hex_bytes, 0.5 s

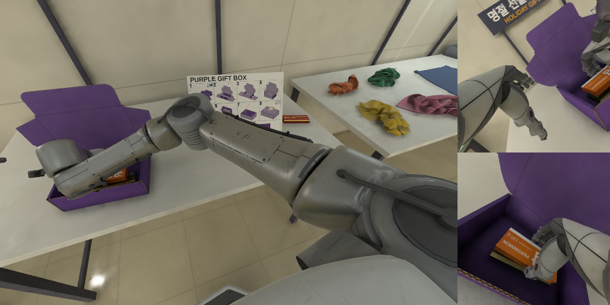R -449 530 396, 0 100 0, -26 0 96, 51, tips 13 15 134, 25 82 135, 7 82 135, -11 82 131. L -657 417 287, -1 87 50, 3 50 -87, 104, tips 9 11 133, 25 -113 135, 6 -113 136, -12 -113 132. Base. Head -27 46. Camera 1387, 0 72 69, 100 0 0

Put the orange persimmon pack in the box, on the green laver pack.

7FC8008FB8077F480284E80074B80D80686180B80384580D7FE82A807800800800800800800000800800800800800800800800800800800800800800800800800
